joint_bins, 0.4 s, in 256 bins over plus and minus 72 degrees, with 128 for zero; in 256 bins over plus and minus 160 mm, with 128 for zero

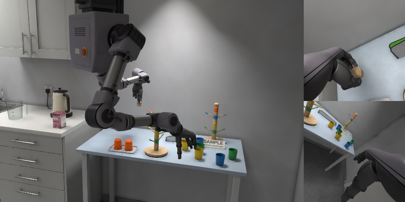R joints -37 13 120 2 -37 -5, 303 -328 1044, 17 -17 -97, 97 22 13, 96, tips 15 -12 123, 26 105 124, 5 106 125, -11 40 66, -27 37 59. L joints 29 17 69 0 -85 46, 556 452 1106, -20 -23 -95, -57 -76 30, 32, tips 15 -22 124, 22 -69 125, 5 -69 125, -12 -43 55, -28 -40 50. Torso joints 746. Base. Camera -582 -1200 1568, 59 78 -22, 80 -60 3

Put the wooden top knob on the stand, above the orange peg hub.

127 129 128 128 128 129 255 128 128 128 128 128 128 128 128 128 128 128 128 128 128 128 127 128 129 128 128 128 47 128 128 128 128 128 128 128 128 128 128 128 128 128 128 128 128 113 125 124
